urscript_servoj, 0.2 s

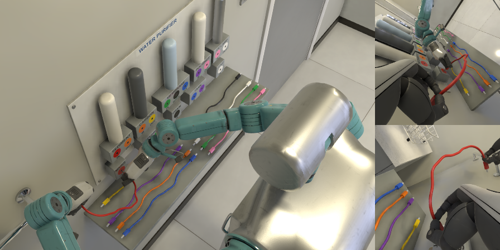R joints 51 9 -66 68 72 -38 -57, 514 78 1023, 36 20 -91, 0 98 21, 0, tips 19 36 107, 19 51 108, 6 45 63. L joints 48 46 -30 90 86 -83 -65, 503 268 1174, 26 1 -97, -7 100 0, 0, tips 18 -36 106, 19 -50 108, 7 -45 63. Torso joints 504. Base. Camera -47 496 2273, 35 -46 -81, -79 -61 0
servoj([0.8850, 0.1628, -1.1470, 1.1786, 1.2485, -0.6713, -0.9895]) # right
rq_move(255) # right
set_thumb([0.019, 0.036, 0.107]) # right
set_index([0.019, 0.051, 0.108]) # right
set_middle([0.006, 0.045, 0.063]) # right
servoj([0.8423, 0.7970, -0.5219, 1.5663, 1.4981, -1.4525, -1.1377]) # left
rq_move(255) # left
set_thumb([0.018, -0.036, 0.106]) # left
set_index([0.019, -0.050, 0.108]) # left
set_middle([0.007, -0.045, 0.063]) # left
set_torso([0.504])
set_base([0.000, 0.000, 0.0000])

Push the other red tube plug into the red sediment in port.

servoj([0.8895, 0.1608, -1.1463, 1.1795, 1.2472, -0.6754, -0.9853]) # right
rq_move(254) # right
set_thumb([0.019, 0.043, 0.103]) # right
set_index([0.021, 0.043, 0.103]) # right
servoj([0.8430, 0.7969, -0.5221, 1.5652, 1.4988, -1.4536, -1.1384]) # left
set_thumb([0.019, -0.051, 0.098]) # left
set_index([0.022, -0.036, 0.097]) # left
